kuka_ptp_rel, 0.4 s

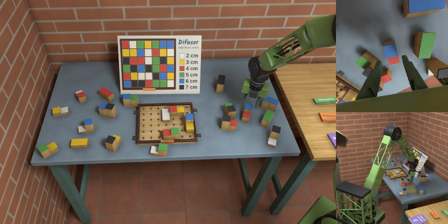R joints 18 24 122 1 34 43, 645 -194 87, 0 1 -100, -88 -48 0, 49. Torso joints 541. Base. Camera 219 709 1074, 49 -44 -75, -66 -75 1

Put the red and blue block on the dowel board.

PTP_REL {A1 0.24, A2 0.50, A3 0.49, A4 0.03, A5 -1.03, A6 -0.26}
